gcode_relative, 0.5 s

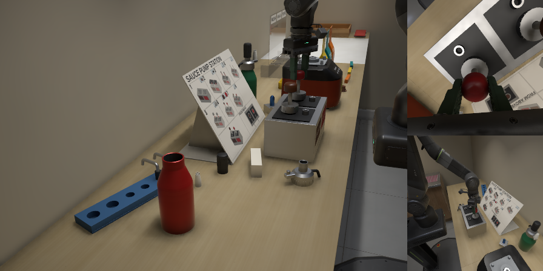R 412 -125 215, 0 0 -100, 59 81 0, 36. Base. Camera 244 1118 540, 35 -85 -40, -93 -37 -4

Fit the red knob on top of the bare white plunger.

G91 G1 X-0.7 Y-0.5 Z-5.4 A0.0 B0.0 C0.0 S54.3
